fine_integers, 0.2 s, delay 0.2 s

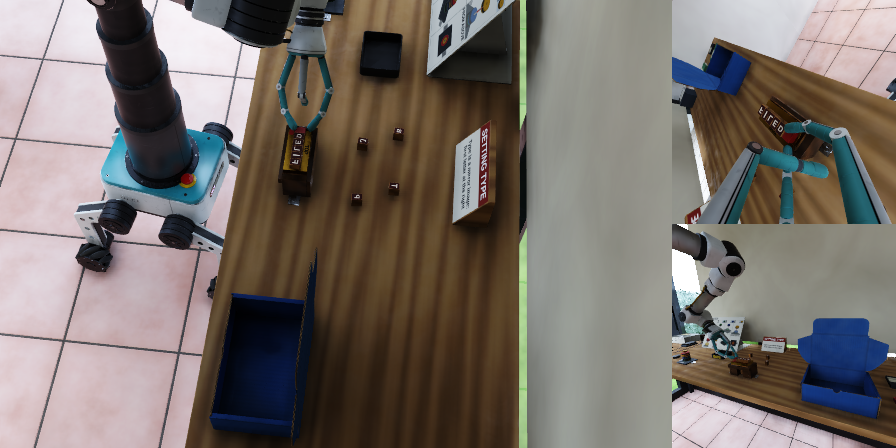R 440 -140 100, 10 -69 -71, -11 70 -70, 48, tips 0 54 154, 13 0 198, -18 17 201. Base. Camera 762 -1140 1568, -11 47 -87, 97 26 2
43965,-14014,10049,-2154,28489,-11661,4786,0,5353,15392,1266,-22,19808,-1811,1692,20057,0,0,0

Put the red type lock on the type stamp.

43944,-13893,9979,-2184,28514,-11634,4501,0,5289,15426,1555,882,19960,-1483,678,19958,-1,47,4
